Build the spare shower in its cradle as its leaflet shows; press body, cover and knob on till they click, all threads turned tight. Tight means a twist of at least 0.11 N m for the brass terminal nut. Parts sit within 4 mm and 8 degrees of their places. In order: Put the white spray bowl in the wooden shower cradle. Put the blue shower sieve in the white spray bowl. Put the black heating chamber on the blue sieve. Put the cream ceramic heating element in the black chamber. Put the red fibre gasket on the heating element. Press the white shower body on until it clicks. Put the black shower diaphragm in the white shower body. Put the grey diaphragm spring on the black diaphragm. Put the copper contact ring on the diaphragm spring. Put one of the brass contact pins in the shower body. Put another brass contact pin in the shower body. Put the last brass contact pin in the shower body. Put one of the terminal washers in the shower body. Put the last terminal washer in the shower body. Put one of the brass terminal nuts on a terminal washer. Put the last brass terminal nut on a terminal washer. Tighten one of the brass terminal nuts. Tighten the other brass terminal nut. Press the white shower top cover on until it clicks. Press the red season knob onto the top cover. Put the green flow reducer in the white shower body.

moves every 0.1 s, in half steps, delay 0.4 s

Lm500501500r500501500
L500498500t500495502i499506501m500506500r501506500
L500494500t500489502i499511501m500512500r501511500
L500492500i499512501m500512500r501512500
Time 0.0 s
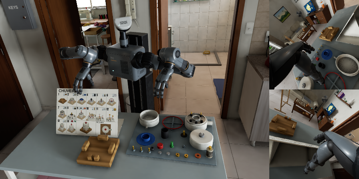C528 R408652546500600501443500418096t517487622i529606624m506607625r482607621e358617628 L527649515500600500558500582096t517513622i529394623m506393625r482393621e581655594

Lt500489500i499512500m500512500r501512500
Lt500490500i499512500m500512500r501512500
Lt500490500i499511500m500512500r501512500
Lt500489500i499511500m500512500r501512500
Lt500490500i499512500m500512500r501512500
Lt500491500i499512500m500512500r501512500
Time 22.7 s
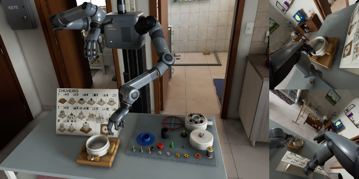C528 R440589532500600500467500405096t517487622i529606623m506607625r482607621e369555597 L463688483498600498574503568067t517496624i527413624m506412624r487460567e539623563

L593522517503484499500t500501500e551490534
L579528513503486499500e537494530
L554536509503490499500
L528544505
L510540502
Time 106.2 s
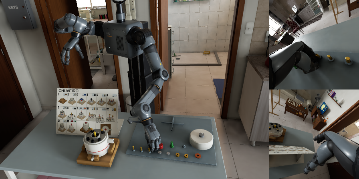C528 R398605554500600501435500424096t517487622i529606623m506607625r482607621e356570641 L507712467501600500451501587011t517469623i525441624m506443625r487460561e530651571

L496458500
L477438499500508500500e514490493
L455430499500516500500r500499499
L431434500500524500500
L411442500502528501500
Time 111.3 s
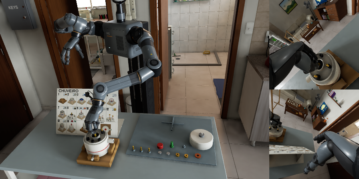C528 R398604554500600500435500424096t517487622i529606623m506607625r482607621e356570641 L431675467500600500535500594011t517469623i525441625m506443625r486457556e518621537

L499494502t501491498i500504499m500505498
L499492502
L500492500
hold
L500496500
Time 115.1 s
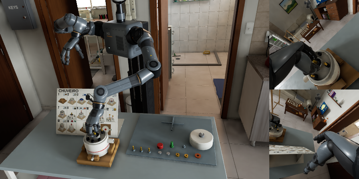C528 R398605554500600501435500424096t517487622i529606623m506607625r482607621e356570641 L431680467501600499534501594026t517476623i525434625m506434625r487458561e517623537

Lt500498500
L500498500
L500484500
L500466500
L500458500
L500460500
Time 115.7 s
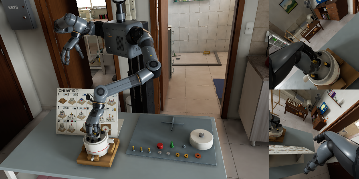C528 R398605554500600501435500424096t517487622i529606623m506607625r482607621e356570641 L432680467501600499534501594023t517474624i525434625m506434624r487459567e517623538

L500474500
L500488500
hold
L500500500
hold
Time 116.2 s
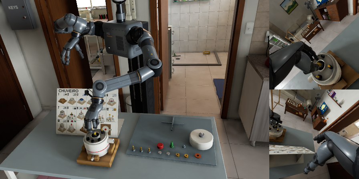C528 R398605554500600501435500424096t517487622i529606623m506607625r482607621e356570641 L431671467500600499534501594022t517472623i525434625m506434624r487459567e518620536

Lt499503501i500496501m500502499
Lt499514502i501485503m500512489
Lt500528501i503472501m500519473
Lt500534498i503468498m500517462
Lt500527496i502477496m500509469
Lt500515497m500503479
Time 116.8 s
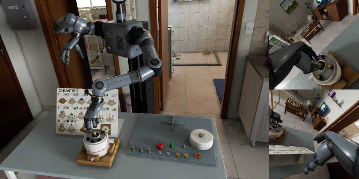C528 R398605554500600501435500424096t517487622i529606623m506607625r482607621e356570641 L431670467501600499534501594025t517474624i525431626m506436624r487459567e518620536

hold
Lm500500495
L502500501t500497501i500499500
L516502498500496500500t500491502i499505500
L536506496500494500500t500486502i499510500
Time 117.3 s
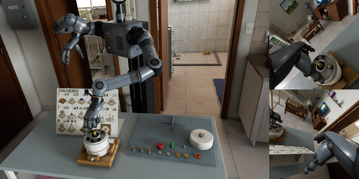C528 R398605554500600501435500424096t517487622i529606623m506607625r482607621e356570641 L431670467501600499534501594069t516512622i529398625m506456578r487459567e518620536

L561514495500490500500t500488500i499511499
L580518494500488500500t500490495i499510493e555488514
L594520491500486500500t500490489i499512486e562482517
L601520492502484501500t500488485i499511486e563482520
L603522493502482501500t500489488i499509491e560484523
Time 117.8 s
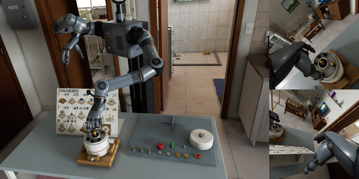C528 R397605554500600501435500424096t517487622i529606623m506607625r482607621e356570641 L437672466501600499531501595054t517502624i528407625m506456575r487459567e521620537

L602522490501482498500t501497494i500503497e555482525
L602522490501484498500t501497498i500502499e549478522
L602522490500484500500t500497499i500502499m500500499e548476524
L603524491500484500500t500499500i500501500
L603522491500484500500t500499500i500502500
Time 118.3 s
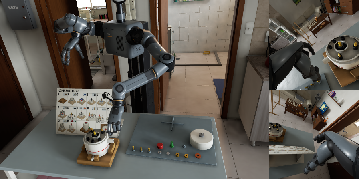C528 R398605554500600501435500424096t517487622i529606623m506607625r482607621e356570641 L463677463501600500517500599027t517484608i527425610m506456575r487459567e537616542

L603522493500482500500i500499500
L601522492500482500500i500499500
L602522490500484500500i500499500
L602522490501484498500
L602524490501482498500e516486513
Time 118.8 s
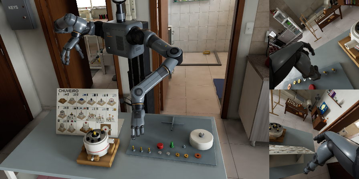C528 R398605554500600501435500424096t517487622i529606623m506607625r482607621e356570641 L491683460501600500502500600024t517482608i526427609m506456574r487459567e550610548

L603524491500482500500e516484513
L603522491500484500500
L603522493500484500500
L603520491500484500500
L602522490500484500500
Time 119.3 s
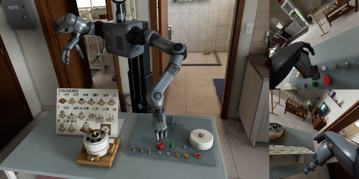C528 R398605554500600501435500424096t517487622i529606623m506607625r482607621e356570641 L519689457501600500485500599024t517481607i526426609m506456574r487459567e557606553

L602522490499482497500
L601524492499482497500
L596526492500484500500
L587528493500484500500
L561538493
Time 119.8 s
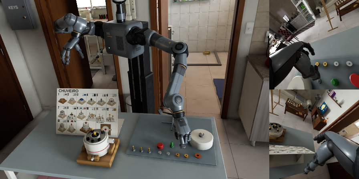C528 R398605554500600501435500424096t517487622i529606623m506607625r482607621e356570641 L547695454500600500471500596024t517481607i526426609m506456574r487459567e560605556

L534548497499494497500
L514542497
L503530499500500500500
L500518500
L499510502
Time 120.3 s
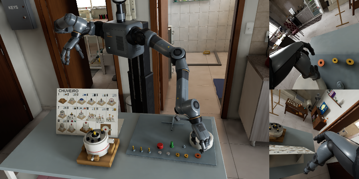C528 R398605554500600500435500424096t517487622i529606623m506607625r482607621e356570641 L569704452501600501459500591024t517481607i526426609m506456574r487459567e556613555

L500504500
hold
hold
L493512495
L490522492
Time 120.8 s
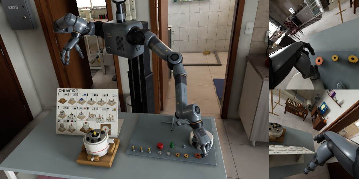C528 R398605554500600501435500424096t517487622i529606623m506607625r482607621e356570641 L570710452501600501458500591024t517481607i526426609m506456574r487459567e551620554

L492526494
L497524497
L498514499
L500504500
hold
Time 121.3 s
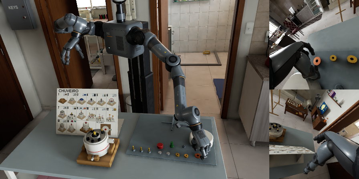C528 R398605554500600501435500424096t517487622i529606623m506607625r482607621e356570641 L569713451501600501458500591024t517481607i526426609m506456574r487459567e548623553

hold
hold
L500502500
Lt500497500i500503500
Lt500495500i500505500
L499502502
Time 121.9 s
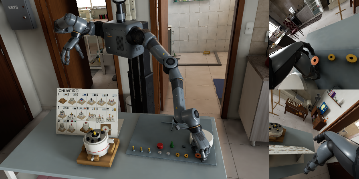C528 R398605554500600501435500424096t517487622i529606623m506607625r482607621e356570641 L569716451501600501458500591024t517481607i526426609m506456574r487459567e544625551

Li500504500
Lt500498500i500504500
Li500504500
L500502500t500498500i500502501
Lt500501500i500501500
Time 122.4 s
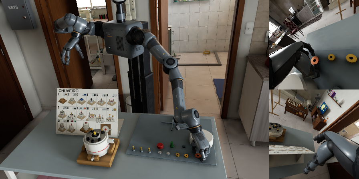C528 R398605554500600501435500424096t517487622i529606623m506607625r482607621e356570641 L569716451501600500458500591018t518477607i526430608m506456574r487459567e544625551

Lt500498499i500502499m500500497r500500497
hold
Lt500496499i500504499m500500497r500500497
Lm500500497r500500497
Lm500500497r500500497
Lm500500497r500500497
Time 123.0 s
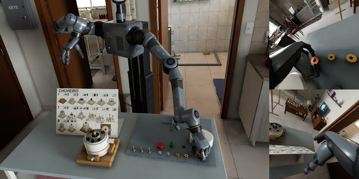C528 R398605554500600501435500424096t517487622i529606623m506607625r482607621e356570641 L569716451501600500458500591015t517476607i526434608m506456574r487459566e544626551

hold
L500500500m500500497r500499498
L500494500
L500486500
L500472500
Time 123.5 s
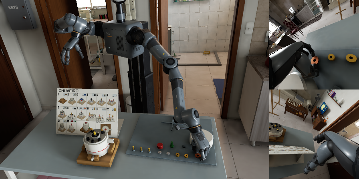C528 R398605554500600501435500424096t517487622i529606623m506607625r482607621e356570641 L569716451501600500458500591014t517475607i526433609m506456569r487459561e544626551

L497460501
L481448503498502499500
L459442505500504500500
L428450507502508501500
L403464510502512501500
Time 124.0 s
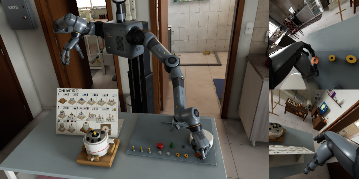C528 R398605554500600501435500424096t517487622i529606623m506607625r482607621e356570641 L569713451501600501458500591014t517475607i526434609m506456566r487458559e547623553

L393470512500512500500
L391470511500512500500
L394470510501512503500e499482491
L394470510501512503500
L396470511502512501500
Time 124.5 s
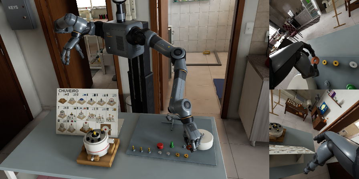C528 R398605554500600501435500424096t517487622i529606623m506607625r482607621e356570640 L554701453501600500463500593014t517475607i526434609m506456566r487458559e557613556

L396472511502512501500
L394472510501512503500
L393472512501512503500
L393470512500512500500
L396470511500512500500
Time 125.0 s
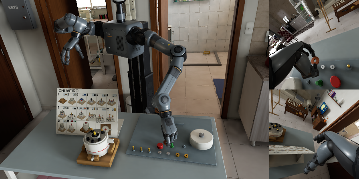C528 R398605554500600501435500424096t517487622i529606623m506607625r482607621e356570641 L525693456501600500474500596014t517475607i526434609m506456566r487458559e557609554

L396472511502512501500e467512476
L397472509502512501500e461512473
L394470510502512501500e457516474
L396470511499512502500
L395470513499512502500
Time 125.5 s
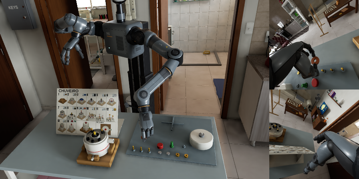C528 R398605554500600501435500424096t517487622i529606623m506607625r482607621e356570641 L496685459500600501485499599014t517475607i526434609m506456566r487458559e551613550

L393470512502512501500
L394470510502512501500
L397472509499512502500
L396474511499512502500
L405478510500512500500
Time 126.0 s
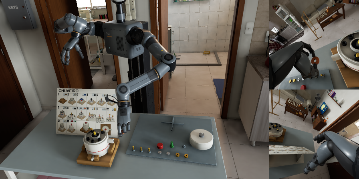C528 R398605554500600501435500424096t517487622i529606623m506607625r482607621e356570640 L468677463500600501495499600014t517475607i526434609m506456566r487458559e538618543

L425502508500508500500e444504488
L452528506499506502500
L477534503
L493528501
L503518499
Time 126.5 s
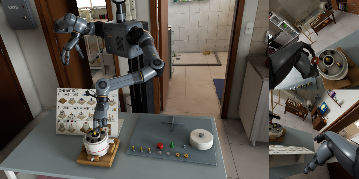C528 R398605554500600501435500424096t517487622i529606623m506607625r482607621e356570641 L437670466499600502508498600014t517475607i526434609m506456566r487458559e517622537

L502510501
L500504500
hold
hold
hold
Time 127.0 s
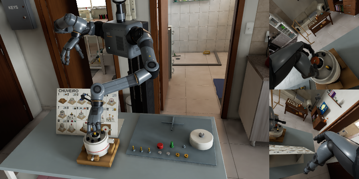C528 R398605554500600501435500424096t517487622i529606623m506607625r482607621e356570641 L433677466499600502510498600014t517475607i526434609m506456566r487458559e514624537

hold
L502500501500500504500
L502500501502498512500
L502500501502498516500
L502500501502500516500t501498500r500499499
L503500499502500516500
